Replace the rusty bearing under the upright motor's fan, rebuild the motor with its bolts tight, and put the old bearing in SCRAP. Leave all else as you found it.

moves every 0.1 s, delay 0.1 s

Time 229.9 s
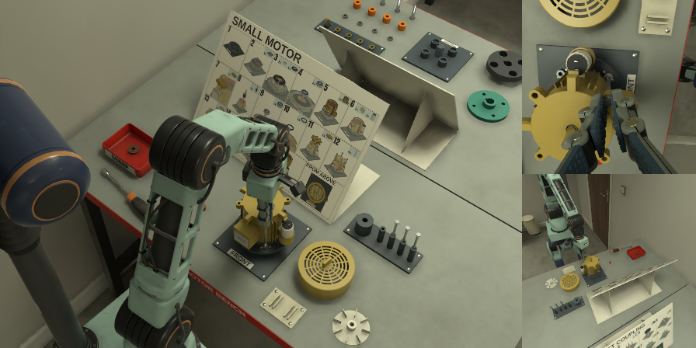C552 R507822471499600500455500411009e475695411

R501502501500558500500
R501502501500557499500
R501502500500553499510
R500502500500534500507
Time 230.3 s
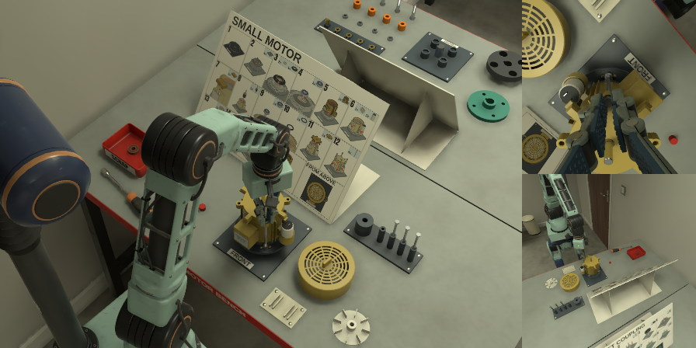C552 R507822471500600500403500475009e471695413

R500502500500512500500
hold
hold
hold
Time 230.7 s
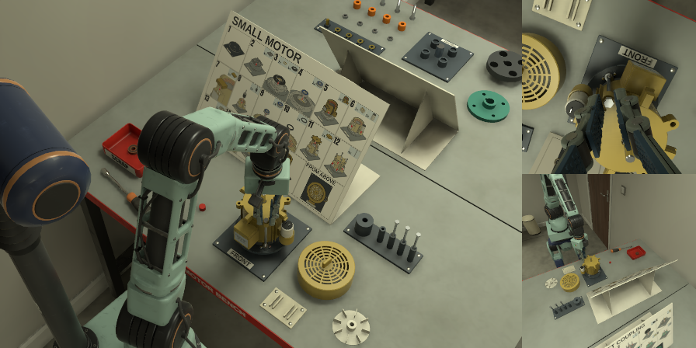C552 R507822471500600500400500505016e470695414

R500501500500476500500
R500501500500452500500e509500495
R500501500500443500500
R500500500500442500500
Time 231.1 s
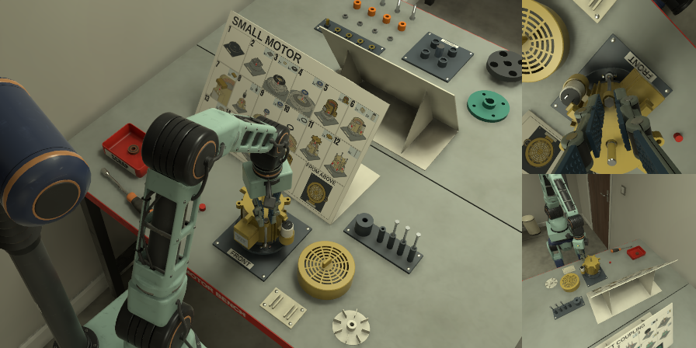C552 R507822471500600500408500460016e472695412

R500500501499441500500
R500500500499441500500
R500500500500442500500
R500500499500443500500
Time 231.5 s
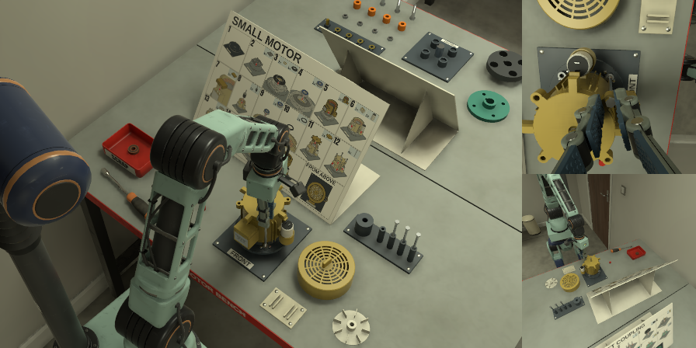C552 R507822471500600500471500404016e475695411

R499500500500441500500
R500500500500441500500
R500500500500442500500
R500500500499442500500e512502495
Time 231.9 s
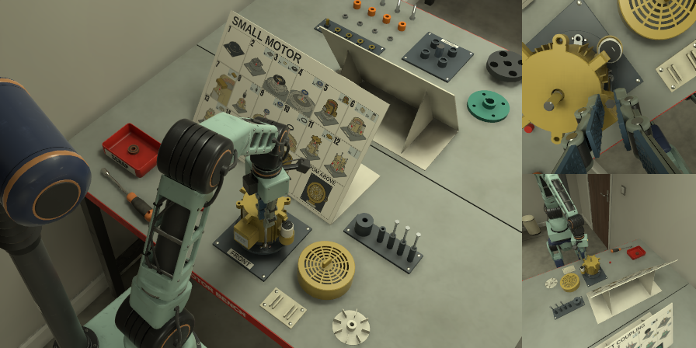C552 R507822471500600500555500417016e478695409

R500500500499442500500
R501500500500442501500
R500500500500441501500
R500500500500442500500
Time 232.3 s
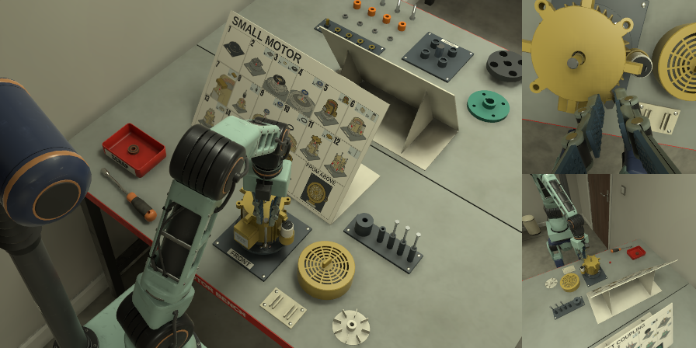C552 R507822471499600500600501500016e484696406

R500500500500443500500
R500500500500441500500
R500500500500441500500
R500500500500443500500
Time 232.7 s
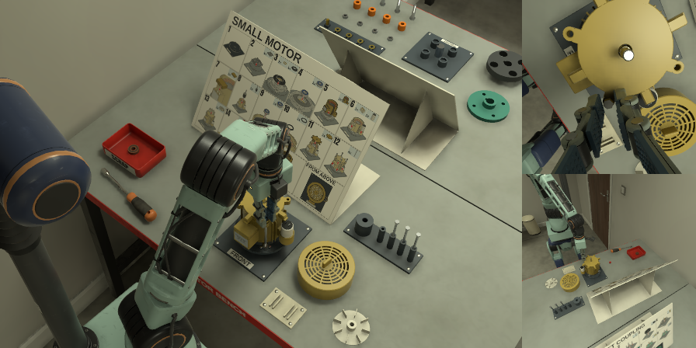C552 R507822471499600500565500576016e488697404

R500500500500441500500e516504492
R500500500500441500500
R500500500500442500500
R500500500500445500484
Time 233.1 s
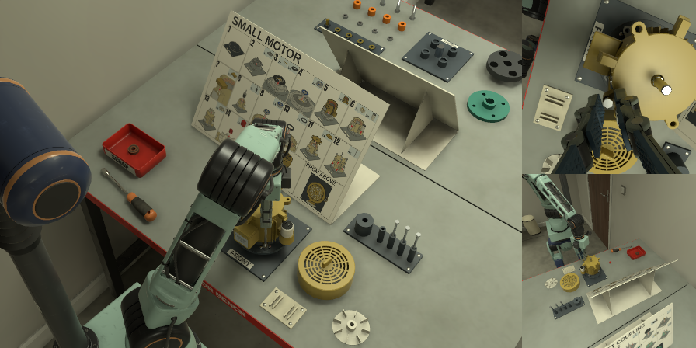C552 R507822471499600500495500600016e493698401

R500500500500466500500
R500500500500487500500
hold
hold
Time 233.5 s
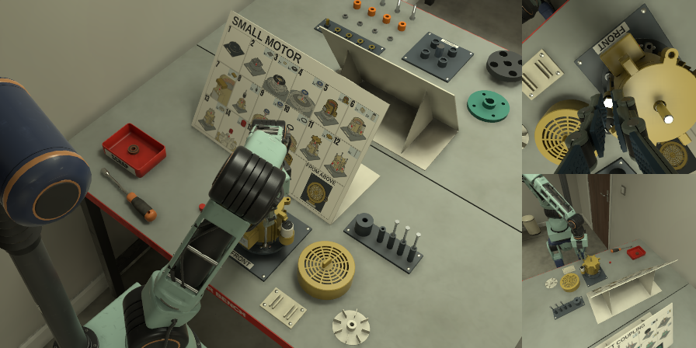C552 R507822471499600500454500589009e497700399

hold
hold
hold
R499500501500525500500
R499500501500549500500
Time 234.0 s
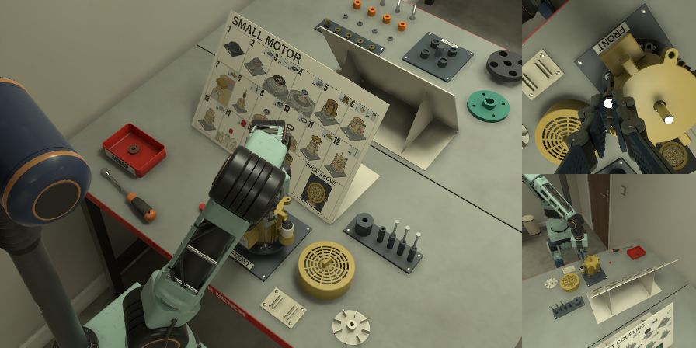C552 R507822471500600500454500589009e497700399

R499500501500558500500
R499500501500559500500
R499500501500560500500
R499500501500559500500
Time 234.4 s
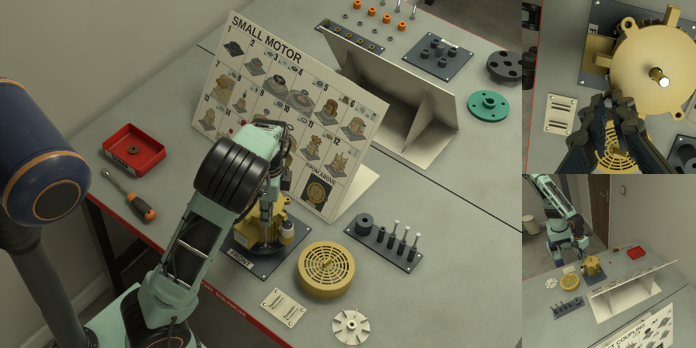C552 R507822471499600500531500595009e490698403

R500500501500558500500
R500500502500558499500
R500500502500559499500
R500500502501558500500
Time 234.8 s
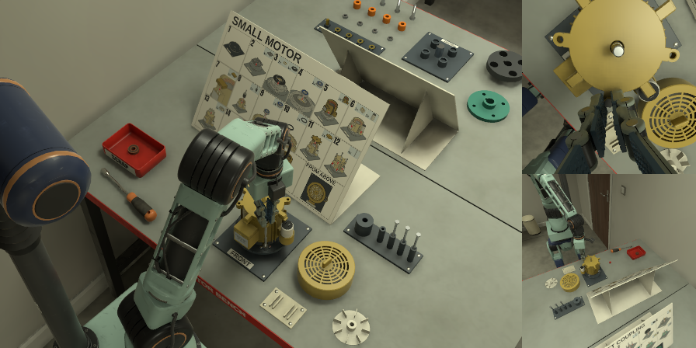C552 R507822470499600499593501538009e485696406

R500500502501558500500
R500500502501560500500
R500500502500559500500
R500500502500558499500
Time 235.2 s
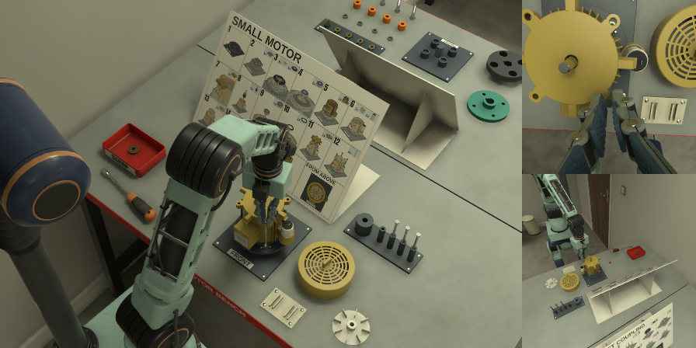C552 R507822470499600500588501453009e481696408

R500500502500559499500
R501499502501559499500
R501499501501559500500
R501500501501558500500
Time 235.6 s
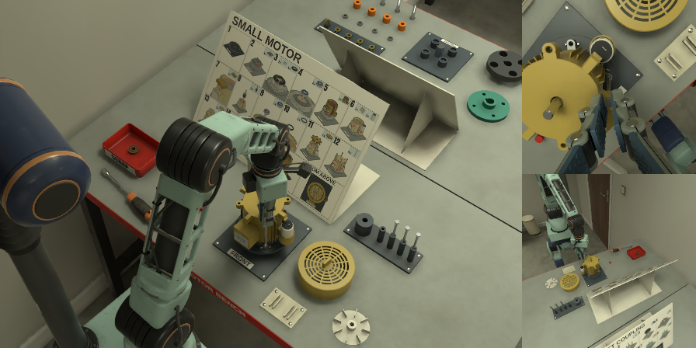C552 R507822471500600499510499400009e476695410

R501499501500558499500
R500499501500559499500
R500499501501558499500
R500499501501558500500e496500501
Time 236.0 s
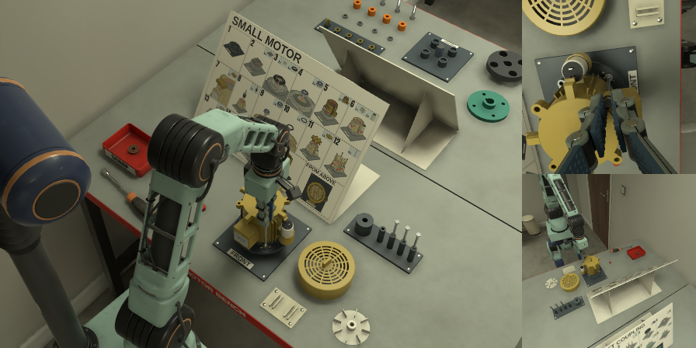C552 R507822471500600499430499428009e473695412

R500499501500558500500
R500499501500554500510
R500499501500534500507
R500500500500513500500
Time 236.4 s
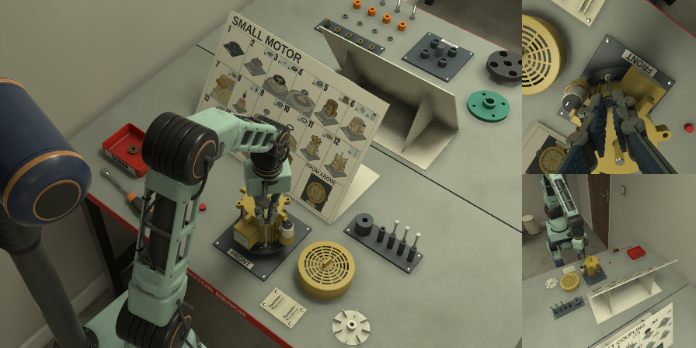C552 R507822471500600500400500494011e471695413

hold
hold
hold
hold
R500500500500475500500
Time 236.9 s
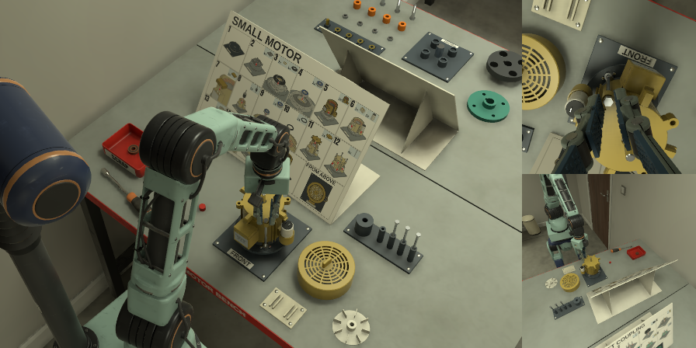C552 R507822471500600500400500505016e471695413

R500500500500451500500
R501500500500443500500
R500500500500441500500
R500500500500442500500
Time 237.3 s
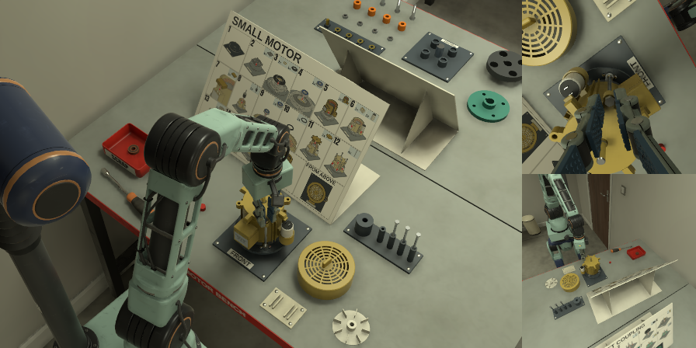C552 R507822471500600500419500442016e473695412

R500500500500441500500
R500500500500441500500
R500500499500441500500
R500500499500442500500
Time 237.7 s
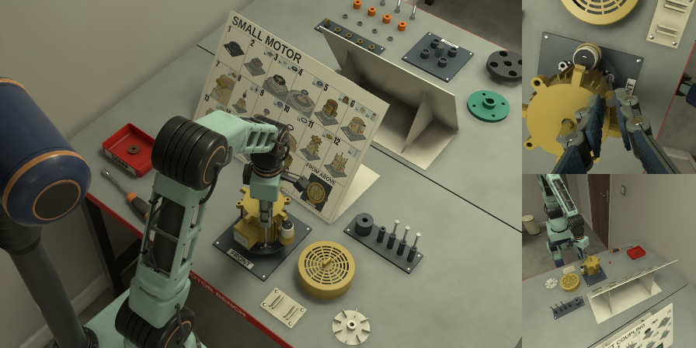C552 R507822471500600500504500400016e476695410

R500500500500442500500
R500500501500441500500e511501495
R500500500499441500500
R500500500499442500500
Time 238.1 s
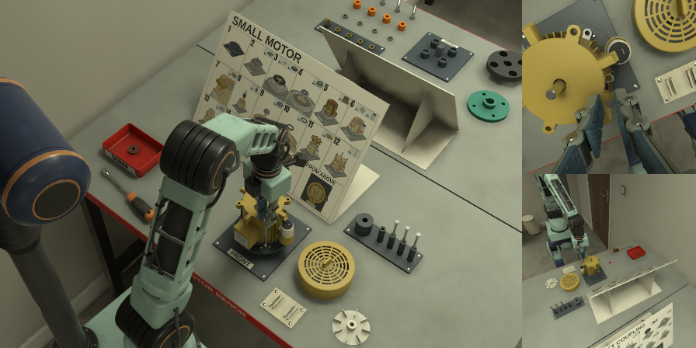C552 R507822471500600500579500439016e480695408

R499500500500442500500
R500500500500441500500
R500500499500442500500
R500500500500442501500
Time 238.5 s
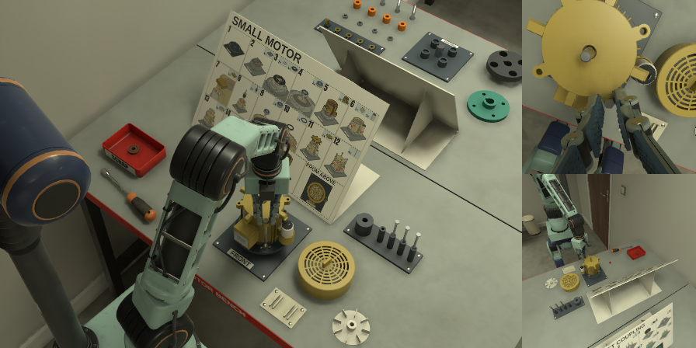C552 R507822471500600500599500511016e483696406

R500500500499442500500e514504494
R500500500500442500500
R500500500500443500500
R500500500500442500500
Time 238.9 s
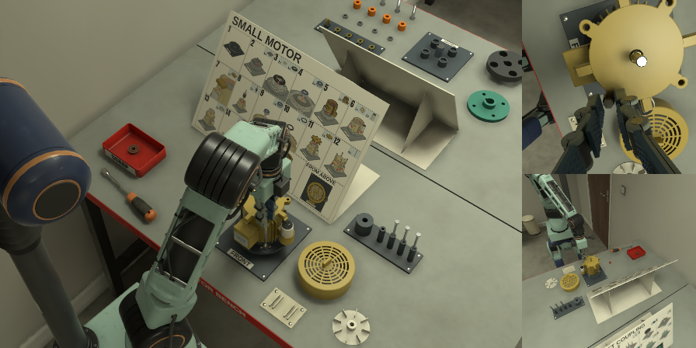C552 R507822471499600500556500583016e488697404

R500500501500442500500
R500500500500441500500
R500500500500446500484
R500500500500467500500
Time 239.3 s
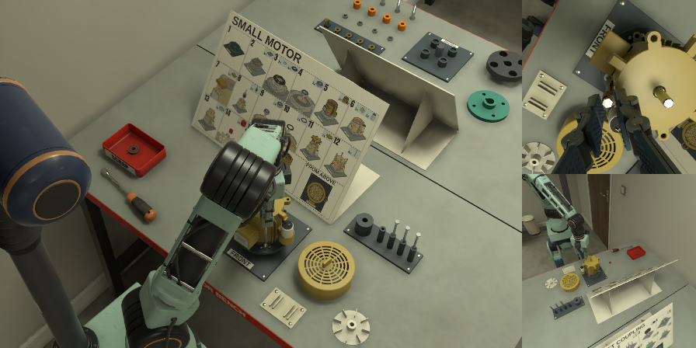C552 R507822471500600500474500596016e494699401

R500500500500487500500
hold
hold
hold
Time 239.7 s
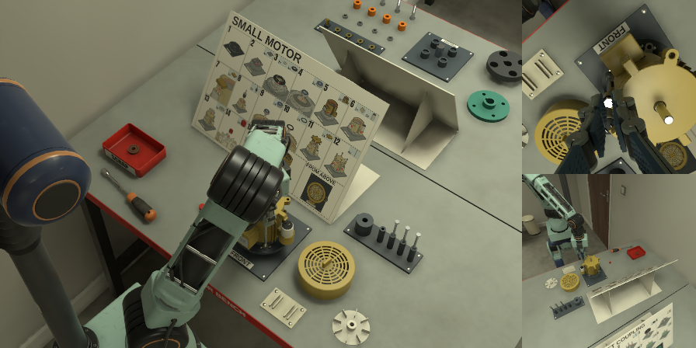C552 R507822471500600500454500589009e496700400

hold
hold
R500500501500525500500
R500500501500549500500
R500500501500558500500
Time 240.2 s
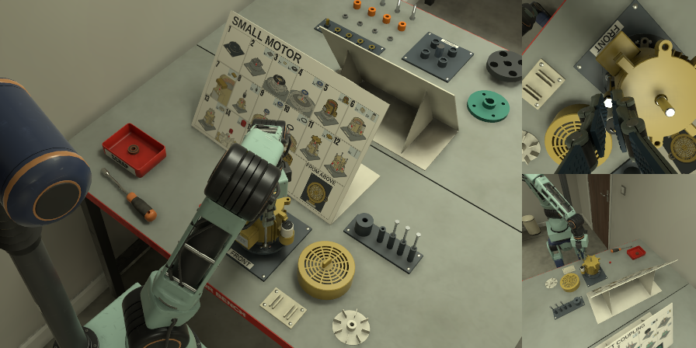C552 R507822471499600500477500597009e495700400

R500500501500560500500
R500500501500560500500
R500500501500558500500
R500500501500559499500
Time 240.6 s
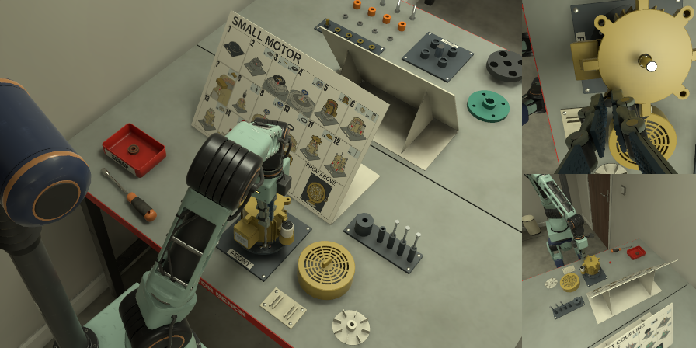C552 R507822470499600500568501574009e487697404

R500500501500559499500
R500500501500559500500
R500500502501559500500
R500499502501559499500
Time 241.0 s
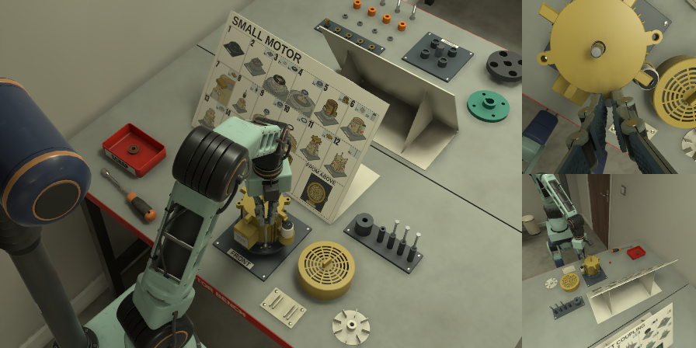C552 R507822470499600499600501505009e484696406

R500499502500558500500
R500499502500558500500
R500499501501558499500
R500499501501559499500
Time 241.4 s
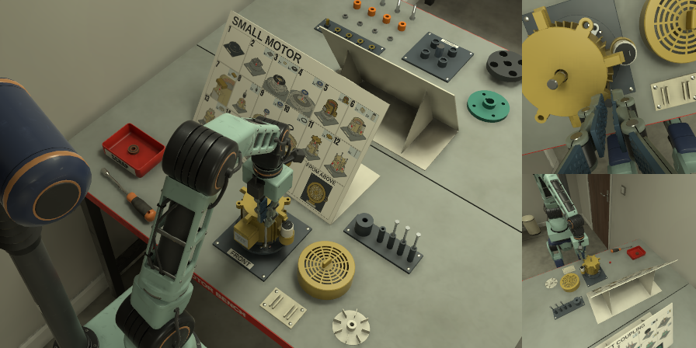C552 R507822470500600500560500420009e478695409

R500499501501558500500
R500499501500558500500
R500499501500558500500
R500499501500559500500
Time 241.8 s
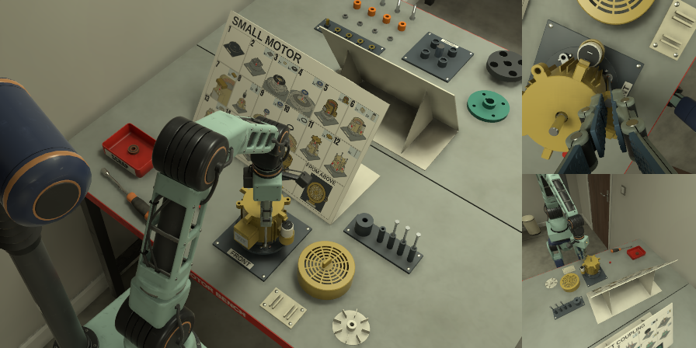C552 R507822471500600499489499401009e476695410

R500499501501559500500
R500499501501559500500
R500499501500559500500
R500499501500559500500e496500503
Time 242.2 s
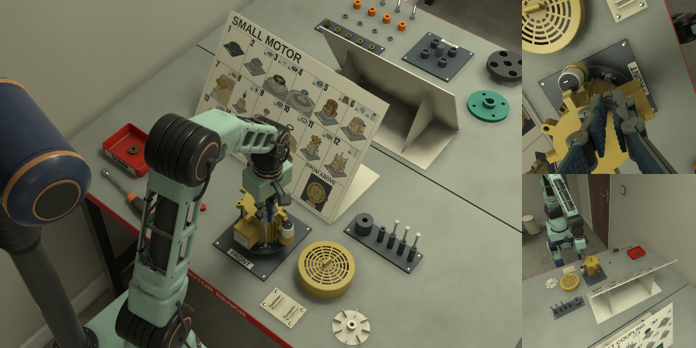C552 R507822471500600500416500445009e473695412

R500499501500554499510
R500499501500534499507
hold
hold
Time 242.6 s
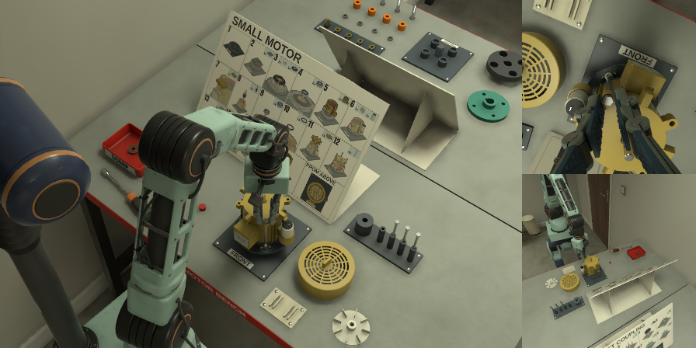C552 R507822471501600500400501505016e471695413

hold
hold
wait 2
R500500500500476500500
R500500500500452500500
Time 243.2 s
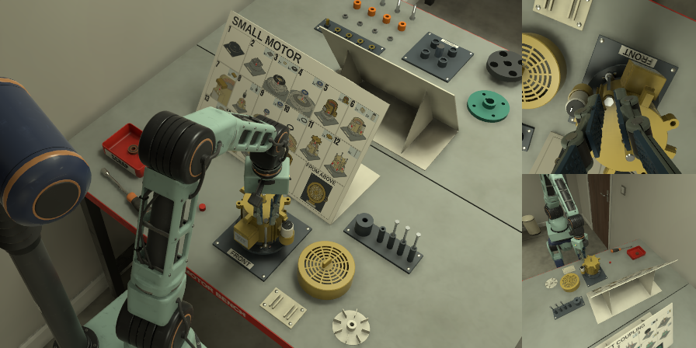C552 R507822471501600500400501505016e471695413

R501500500500442500500
R500500500500443500500
R500500500500442500500
R500500499499441500500
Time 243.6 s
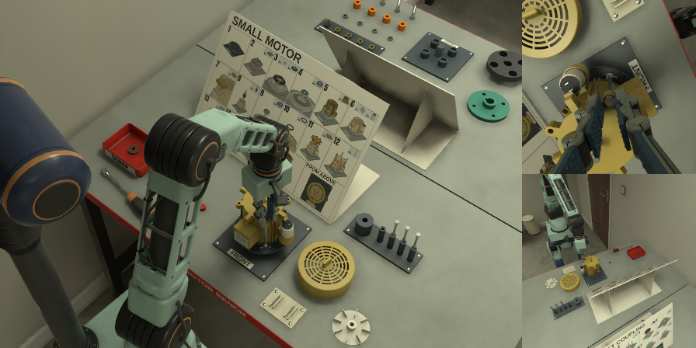C552 R507822471500600500433500426016e474695411

R500500500499441500500
R500500500500442501500
R500500500500441501500
R500500500500441500500e511501494
